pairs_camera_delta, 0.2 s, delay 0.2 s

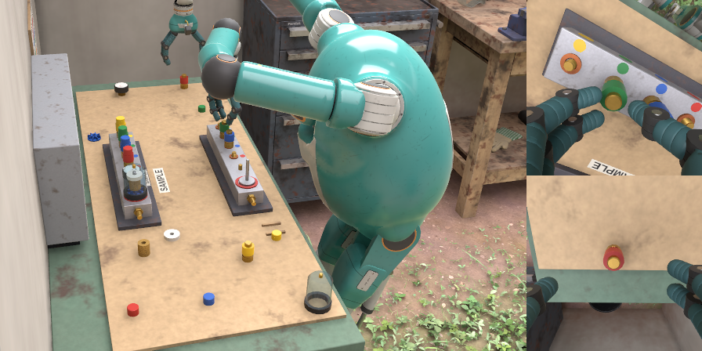R -253 -374 2251, -5 85 52, -94 14 -31, 96, tips 0 -59 146, 12 53 147, -12 55 147. L -104 -157 1890, -5 86 51, 66 42 -63, 21, tips 0 21 145, 12 -19 146, -12 -16 146. Base. Camera 973, 5 -85 -52

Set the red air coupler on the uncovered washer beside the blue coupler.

R: position x=+0 y=+9 z=+6 grip=-29 thumb thumb_x=+0 thumb_y=+12 thumb_z=+0 index index_x=+0 index_y=-20 index_z=+0 middle middle_x=+0 middle_y=-19 middle_z=+0 | L: position x=+15 y=-13 z=-92 rotation rx=+0.6 ry=-8.3 rz=-5.2 grip=+12 thumb thumb_x=+0 thumb_y=+4 thumb_z=+0 index index_x=+0 index_y=-6 index_z=+0 middle middle_x=+0 middle_y=-8 middle_z=+0 | base forward=+0 left=+0 turn_left=+0.0
